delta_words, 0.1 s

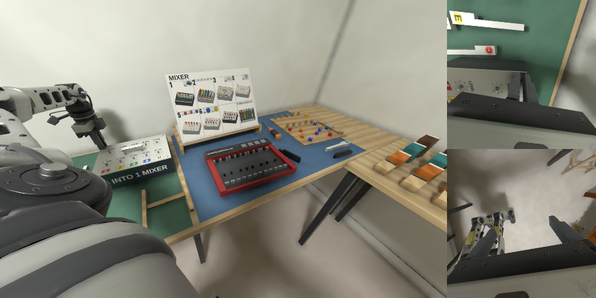R 474 209 -154, 0 100 0, 77 0 -64, 110. L -501 360 499, 0 100 0, -25 0 97, 8. Base. Head 40 37. Camera 458, 0 61 80, 100 0 0

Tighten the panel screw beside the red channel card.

R right 0 L right 0 cw 29 close 8 B500500500
